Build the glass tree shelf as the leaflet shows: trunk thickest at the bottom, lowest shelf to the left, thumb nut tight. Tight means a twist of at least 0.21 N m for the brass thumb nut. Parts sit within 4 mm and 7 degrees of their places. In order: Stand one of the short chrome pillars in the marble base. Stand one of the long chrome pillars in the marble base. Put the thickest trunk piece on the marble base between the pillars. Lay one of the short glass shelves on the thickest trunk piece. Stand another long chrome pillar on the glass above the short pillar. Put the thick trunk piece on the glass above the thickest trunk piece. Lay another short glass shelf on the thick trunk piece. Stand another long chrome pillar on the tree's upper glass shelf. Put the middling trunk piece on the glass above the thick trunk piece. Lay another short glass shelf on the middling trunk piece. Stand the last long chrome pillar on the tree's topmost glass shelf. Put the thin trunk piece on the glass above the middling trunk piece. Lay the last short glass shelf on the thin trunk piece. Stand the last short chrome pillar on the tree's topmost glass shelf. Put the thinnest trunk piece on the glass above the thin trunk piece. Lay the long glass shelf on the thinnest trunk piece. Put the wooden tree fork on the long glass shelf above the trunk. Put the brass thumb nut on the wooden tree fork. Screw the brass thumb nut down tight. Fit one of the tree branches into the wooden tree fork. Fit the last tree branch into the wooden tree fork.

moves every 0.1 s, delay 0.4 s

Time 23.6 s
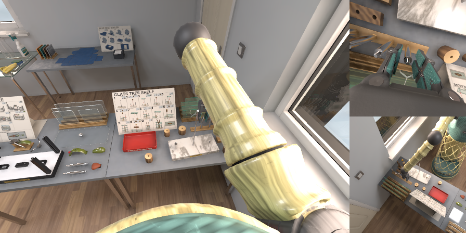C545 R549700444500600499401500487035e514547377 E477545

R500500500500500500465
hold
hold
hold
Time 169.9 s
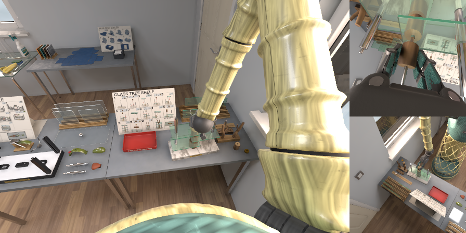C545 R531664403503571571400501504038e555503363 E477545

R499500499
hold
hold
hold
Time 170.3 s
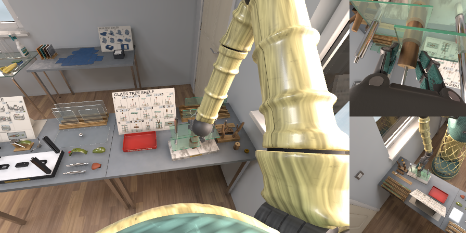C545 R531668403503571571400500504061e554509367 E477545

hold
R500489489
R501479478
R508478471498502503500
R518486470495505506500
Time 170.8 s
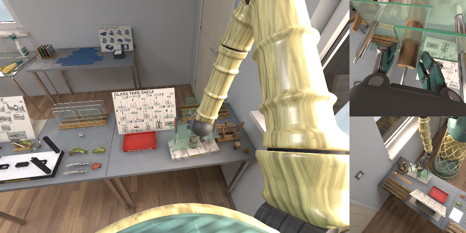C545 R531668403503571571400500504061e554509367 E477545

R531501478492508509500
R539515486490509511500e570508492
R542522490489510512500e576515491
R542521491489511512500
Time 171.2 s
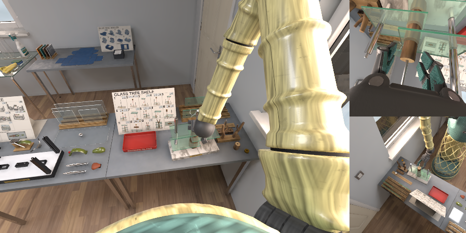C545 R532662396502572570400499504061e558503363 E477545

R540518494489511512500
R538515499489511511497
R538511506490513510500
R538507514490514509492
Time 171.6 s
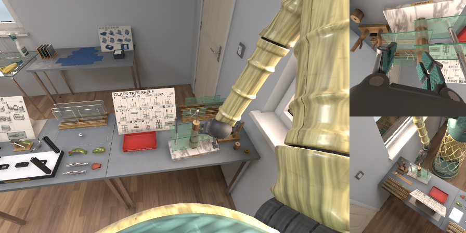C545 R547666388499580559403485518061e584504358 E477545

R536503522490515508500
R534499528491516507493
R531495535492516505500
R530493540492517504493
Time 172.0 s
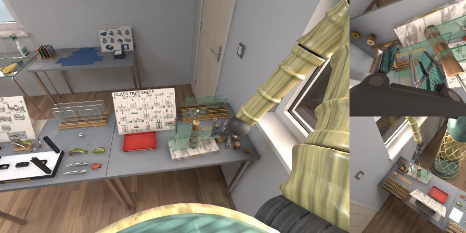C545 R565673388494588547411474538058e608509350 E477545

R527493543492517503500
R526494544492517502494
R524496543491517502500
R522498543491517502500
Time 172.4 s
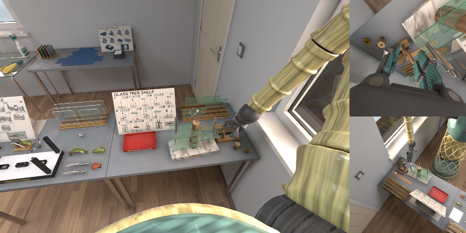C545 R580673399493593536426471561043e609506347 E477545

R520502542491517501500
R518505541491517501500
R516508540491516500500
R515510538491516500500
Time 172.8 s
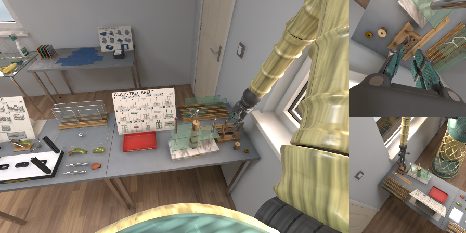C545 R592671418497597525445477581030e586504357 E477545

R512511534492514500500
R510510528493512499500
R507507518496508499500
R503503510498505500500
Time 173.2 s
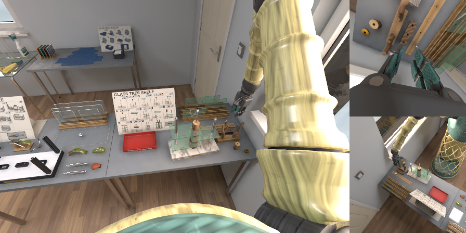C545 R600673436499599512468489594030e561517371 E477545

R502500503
hold
R500499500
R499499500
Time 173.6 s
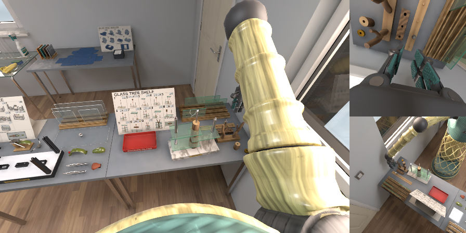C545 R603677448500600500485500599030e551535378 E477545

hold
hold
hold
hold
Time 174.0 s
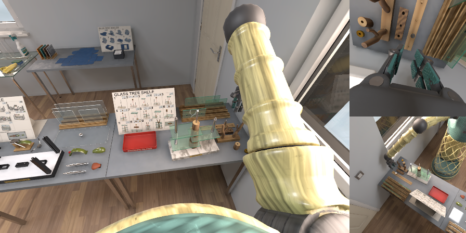C545 R604678449500600500487500599030e552537379 E477545

hold
B503500500
B511500500
R499499500 B522500500
B534500499
B543500498
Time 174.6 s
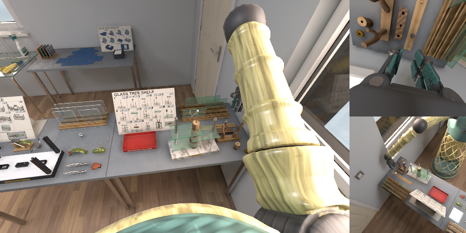C545 R604678449500600500487500599030e552536379 E477545

B550500498
B554500499
B556500499
B554500500
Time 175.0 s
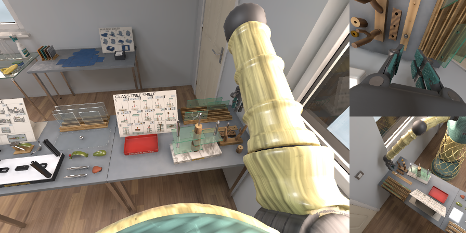C545 R604677449500600500487500599030e551536380 E477545

B550500500
B543500500
B533500500
B521500500
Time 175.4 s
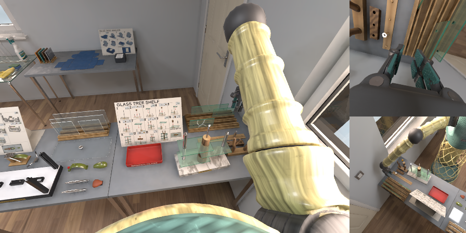C545 R604677449500600500487500599030e551536379 E477545

B510500500
hold
hold
hold
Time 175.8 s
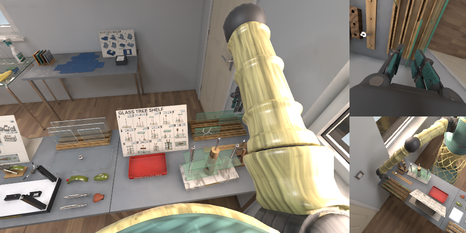C545 R604678448500600500487500599030e552536378 E477545

hold
hold
hold
hold
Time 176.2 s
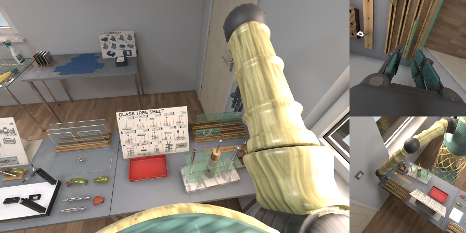C545 R604677449500600500487500599030e551536379 E477545

hold
hold
hold
hold
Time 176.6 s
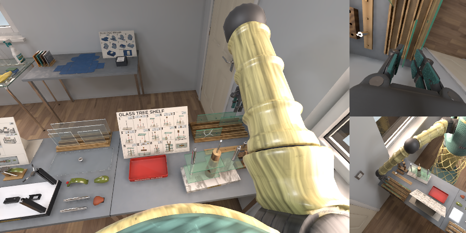C545 R604678449500600500487500599030e551536379 E477545

R499513500
R499528501
R499538502
R500538502
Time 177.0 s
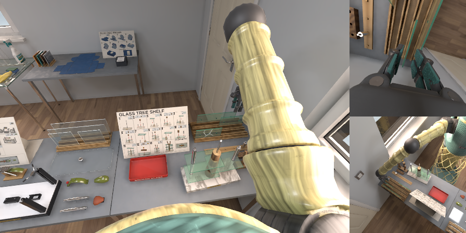C545 R604678449500600500487500599030e551536379 E477545

R500536500
R499532499
R499523498
R499514499
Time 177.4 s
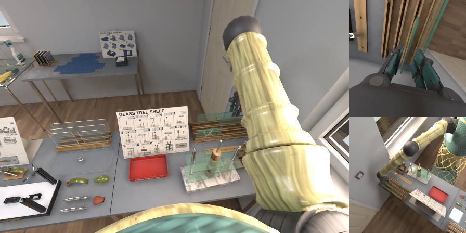C545 R604690450500600500487500599030e553544381 E477545

R500506500
hold
hold
R499498499500500500470
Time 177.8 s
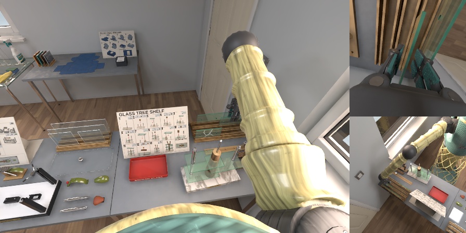C545 R604702450500600500487500599030e555555383 E477545

R499499499
hold
hold
hold
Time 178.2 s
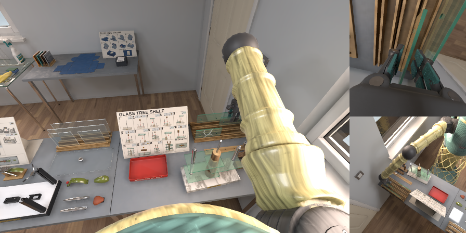C545 R604703450500600500487500599030e556556384 E477545

hold
hold
hold
hold
hold
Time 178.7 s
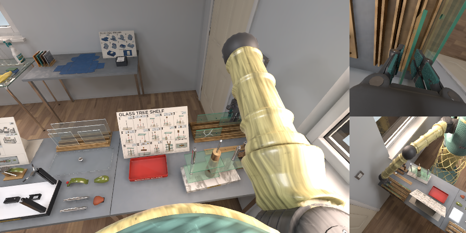C545 R604703450500600500487500599020e556556384 E477545

hold
hold
R499499500
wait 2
R500485500
R500470500
R498454498499500500500e488468494
R494446495497500500500
R487444491492499500500
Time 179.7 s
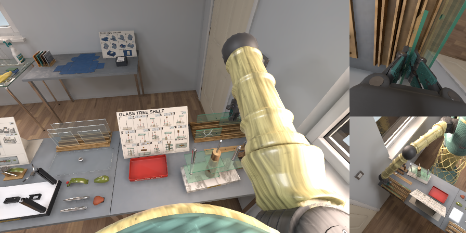C545 R604703450500600500486500599005e555556384 E477545

R481448486488499500500
R476453483484500500500
R473455479481500500500
R471455478480500500500
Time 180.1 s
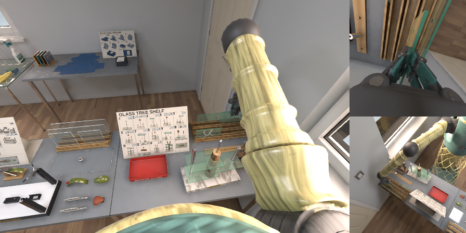C545 R603687449500600498486502599005e551544381 E477545

R470455478480500500500
R471456478480500500500e475495495
R472457477480499500500
R472460476480500500500
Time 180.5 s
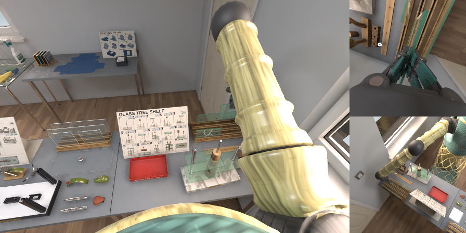C545 R594667442500597477486522596005e540534378 E477545

R474464475480501499500
R476469473480501499500
R477474471480502499500
R478479469480503499500
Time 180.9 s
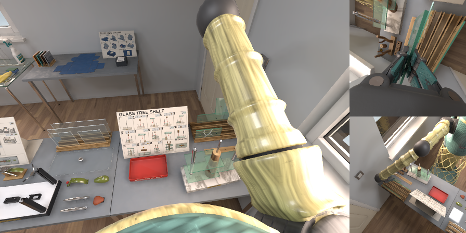C545 R581648433500587451485548586005e529530375 E477545

R480484468480503498500
R482488466480502498500
R484490463480502498500
R487493459480500497500e479511498
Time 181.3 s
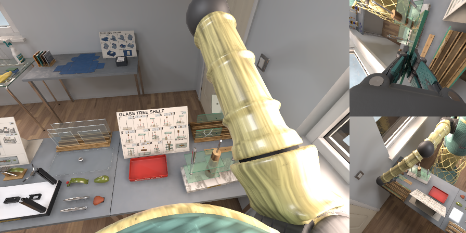C545 R571635421500571429487570570005e522529373 E477545

R490495456480498496500
R494498453481495495500
R497499451482493496500
R500500451483492496500
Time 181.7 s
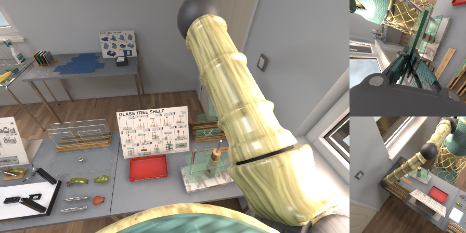C545 R564630407499549413492587549005e516530372 E477545

R502501453485491496500
R503503459487491496500
R502504466489493497500
R501507476492495498500
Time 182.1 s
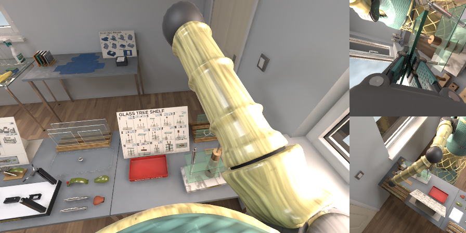C545 R561629387507524403495597523005e505534370 E477545

R501510486495497499500
R501509493
R500506497
hold
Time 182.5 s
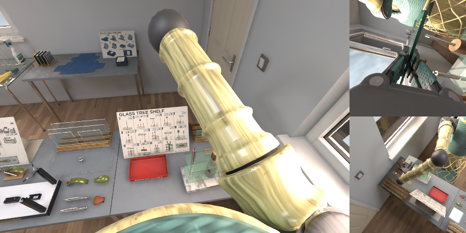C545 R562630370519505402499600504005e496538368 E477545

hold
hold
hold
R500500500
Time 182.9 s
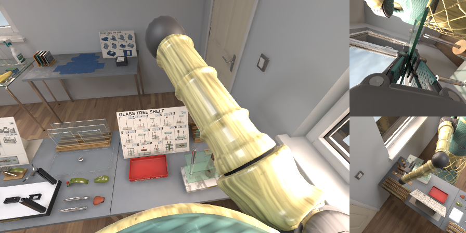C545 R563634366521500402499600500005e494541368 E477545

hold
hold
hold
R499506500
R500513500
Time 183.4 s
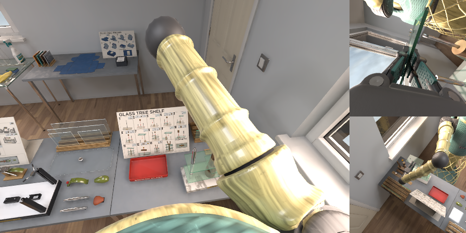C545 R563634366521500402499600500005e495541368 E477545

R500513500500499500500
R500508500
R499505499
R499506499
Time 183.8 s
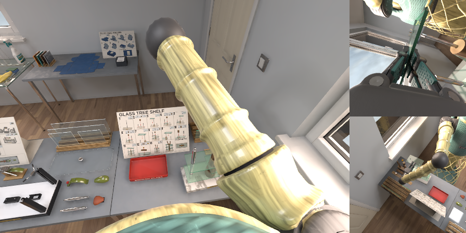C545 R562636366521500402499600500005e495542369 E477545

hold
R500501500
hold
hold
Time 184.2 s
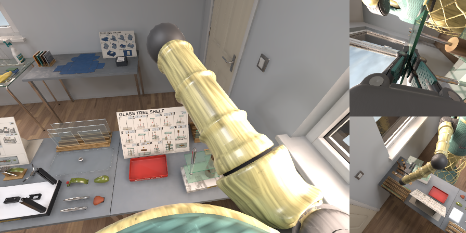C545 R563640366522501403499600501005e495546369 E477545

R500500499
R501502500
R500502500
R498501500
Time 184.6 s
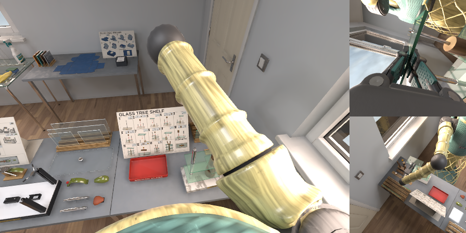C545 R563641366522501403499600501005e495547370 E477545

R498500499
R499501498
R501501499
R502501500
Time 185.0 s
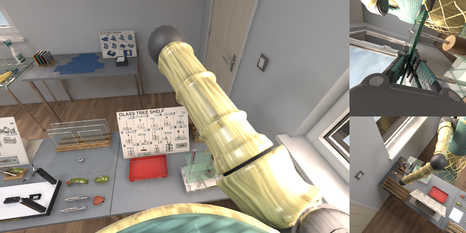C545 R563642366522501402499600501005e495547370 E477545

R501502500
R499503500
R499502500
hold
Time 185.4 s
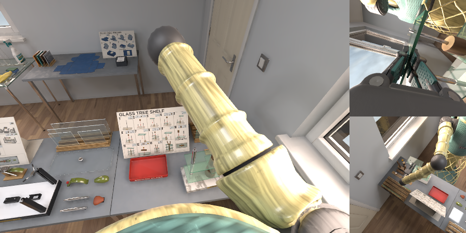C545 R563643366522501403499600501005e495548370 E477545

hold
R499512499
R499526499
R500534500
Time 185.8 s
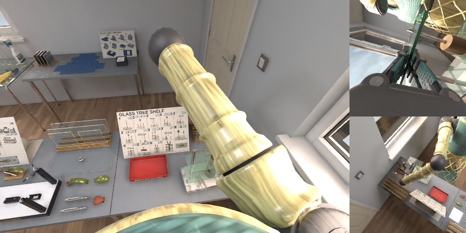C545 R563644366522501403499600501005e495549370 E477545

R500533500
R500525499
R500516499
R500512499
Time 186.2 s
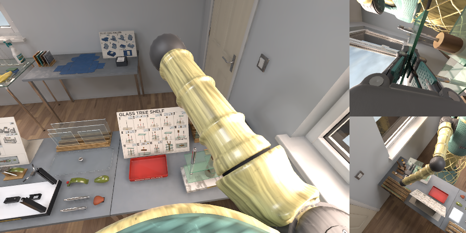C545 R562651366522501403499600501005e496553372 E477545

R499511499
R499507499
R500502500
hold
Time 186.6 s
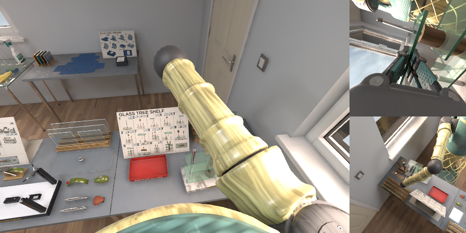C545 R563661366522501402499600501005e498563374 E477545

hold
R500501500500500500518
hold
hold
